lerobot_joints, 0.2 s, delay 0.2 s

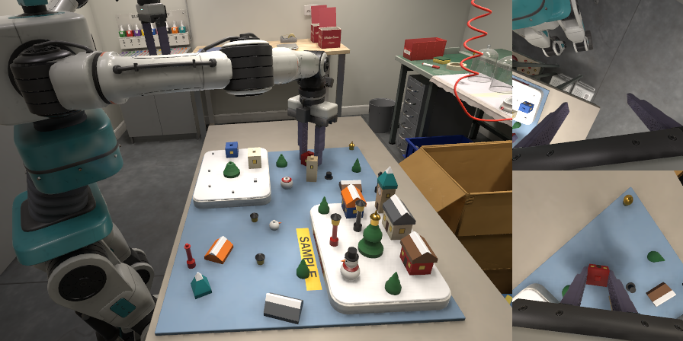R joints 90 31 -104 62 -83 78 21, 590 -253 28, 0 0 -100, 16 -99 0, 41. L joints 130 54 -105 114 -61 97 -121, 373 235 264, 0 0 -100, 0 100 0, 128. Torso joints 376. Base. Camera 42 -856 473, 45 74 -51, 83 -55 -6
{"right_j1.pos": 90.1, "right_j2.pos": 30.7, "right_j3.pos": -103.7, "right_j4.pos": 61.5, "right_j5.pos": -83.3, "right_j6.pos": 78.3, "right_j7.pos": 20.9, "right_grip.pos": 32, "left_j1.pos": 130.4, "left_j2.pos": 53.8, "left_j3.pos": -105.0, "left_j4.pos": 114.0, "left_j5.pos": -61.4, "left_j6.pos": 97.1, "left_j7.pos": -121.1, "left_grip.pos": 100, "t1.pos": 376.2, "forward.pos": 0.0, "left.pos": 0.0, "turn_left.pos": 0.0}

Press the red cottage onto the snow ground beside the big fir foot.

{"right_j1.pos": 91.9, "right_j2.pos": 32.0, "right_j3.pos": -102.9, "right_j4.pos": 64.1, "right_j5.pos": -83.3, "right_j6.pos": 80.2, "right_j7.pos": 11.9, "right_grip.pos": 1, "left_j1.pos": 130.4, "left_j2.pos": 53.8, "left_j3.pos": -105.0, "left_j4.pos": 114.0, "left_j5.pos": -61.4, "left_j6.pos": 97.1, "left_j7.pos": -121.1, "left_grip.pos": 100, "t1.pos": 376.3, "forward.pos": -0.1, "left.pos": 0.0, "turn_left.pos": 0.0}
